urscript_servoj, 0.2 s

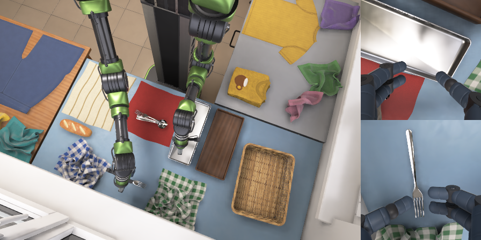R joints -30 39 53 -23 -57 -143, 684 78 76, 1 0 -100, -100 2 -1, 20, tips 0 -19 130, 12 18 130, -12 18 130. L joints 4 -13 127 -7 -74 -170, 429 260 102, 0 0 -100, 97 26 0, 45, tips 0 31 146, 12 -30 147, -12 -30 147. Torso joints 626. Base. Camera 583 305 1268, -22 -8 -97, -36 93 1
servoj([-0.5152, 0.6756, 0.9230, -0.4024, -1.0003, -2.4914]) # right
rq_move(215) # right
set_thumb([0.000, -0.019, 0.130]) # right
set_index([0.012, 0.018, 0.130]) # right
set_middle([-0.012, 0.018, 0.130]) # right
servoj([0.0701, -0.2329, 2.2167, -0.1303, -1.2967, -2.9605]) # left
rq_move(165) # left
set_thumb([0.000, 0.031, 0.146]) # left
set_index([0.012, -0.030, 0.147]) # left
set_middle([-0.012, -0.030, 0.147]) # left
set_torso([0.626])
set_base([0.000, 0.000, 0.0000])

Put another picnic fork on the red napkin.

servoj([-0.5062, 0.7259, 0.8378, -0.4060, -0.9679, -2.4862]) # right
servoj([0.0703, -0.2334, 2.2175, -0.1298, -1.2971, -2.9606]) # left
rq_move(164) # left
set_thumb([0.000, 0.032, 0.146]) # left
set_middle([-0.012, -0.031, 0.147]) # left
set_base([0.000, 0.000, 0.0002])
